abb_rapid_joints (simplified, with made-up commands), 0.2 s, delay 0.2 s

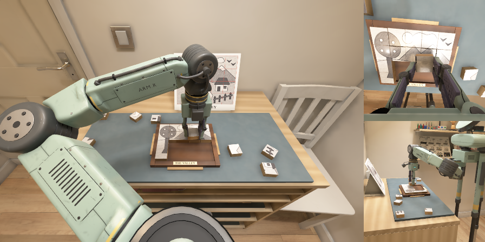R joints -60 103 66 126 -115 -100 104, 572 -41 83, 1 0 -100, 7 -100 1, 39. Torso joints 595. Base. Head 0 45. Camera 238 0 467, 71 0 -70, 0 -100 0
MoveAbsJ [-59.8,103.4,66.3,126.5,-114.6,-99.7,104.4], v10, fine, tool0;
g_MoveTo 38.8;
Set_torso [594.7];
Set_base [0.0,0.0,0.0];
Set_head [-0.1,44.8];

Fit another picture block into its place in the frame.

MoveAbsJ [-71.8,103.5,64.4,131.9,-117.4,-99.0,114.5], v300, fine, tool0;
g_MoveTo 29.1;
Set_base [0.0,0.1,0.0];
Set_head [-0.1,44.9];
